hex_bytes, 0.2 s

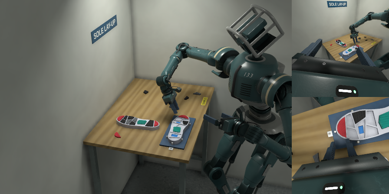R 148 1110 1825, 39 91 -12, -33 1 -95, 33. L 281 839 1312, -60 7 80, 78 31 55, 110. Base. Camera 1179, -2 49 87, 100 4 0

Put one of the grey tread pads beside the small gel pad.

7C77BF7EE7417EE9BCB25800800800800800800000800800800
